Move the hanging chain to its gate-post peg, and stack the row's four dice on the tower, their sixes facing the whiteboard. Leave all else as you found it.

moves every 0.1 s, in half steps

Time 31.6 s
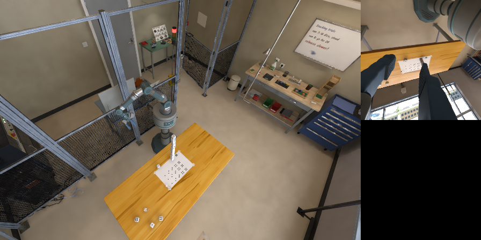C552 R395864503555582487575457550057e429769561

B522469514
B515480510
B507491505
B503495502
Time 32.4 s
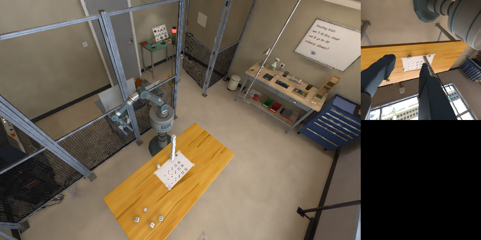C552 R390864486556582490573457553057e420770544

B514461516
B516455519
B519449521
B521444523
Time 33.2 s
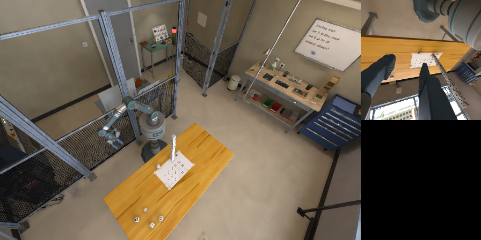C552 R373864442557582497566457562057e396769505

B526431529
B525431529
B525432528
B525434527
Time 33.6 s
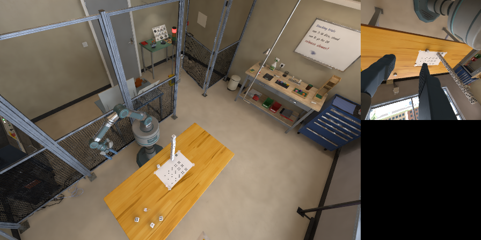C552 R365864413557582501560457567057e383769478

B524437525
B522441524
B520446522
B518451521
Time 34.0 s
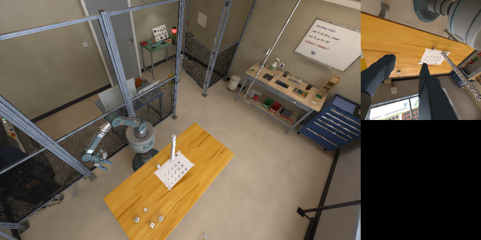C552 R360864387557582505556457571057e374769453

B516456518
B513463515
B510470512
B508477510
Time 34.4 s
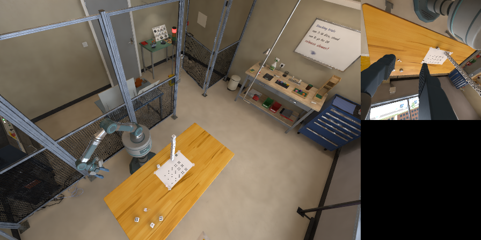C552 R358864372556582508553457573057e368769437

B506485506
B503493503
hold
hold
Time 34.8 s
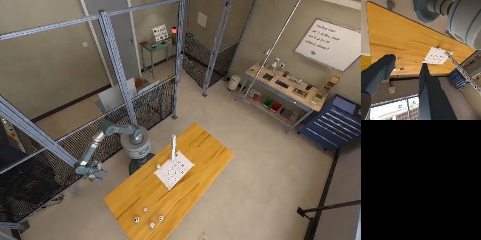C552 R357864367556582509551457574057e367769433

hold
hold
hold
hold
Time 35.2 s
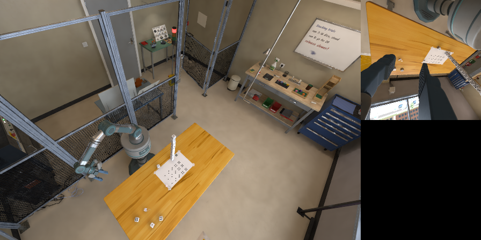C552 R357864367556582509552457574057e367769433

hold
R505504496500502503500
R514514486502506506500
R527528470503510510500
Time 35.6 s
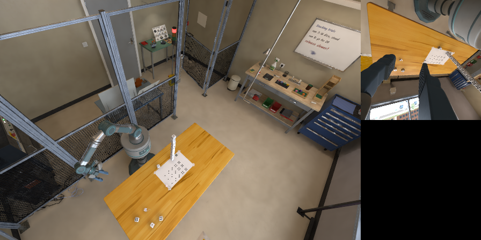C552 R358865365555583508554457573057e368770432

R538540455504514515500
R549554443506518519500
R556562437505522522500
R558566435505524522500
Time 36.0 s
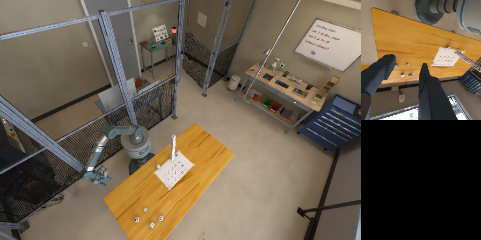C552 R368876354545589506567462564057e373772425

R558566435504526523500
R558570438501526523500
R559570440498526523500
R560570441498528523500
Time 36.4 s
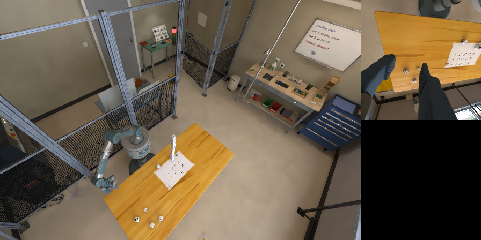C552 R380891341532595502582472550057e381777416

R560570441497528521500
R560572441496526520500
R559572442493526519500
R559572442490526519500
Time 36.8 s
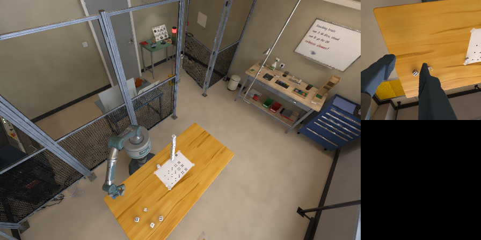C552 R392906328517598496593485534057e390785406

R560572444489526518500
R560574444486524514500
R560576444485524513500
R560574444483524511500
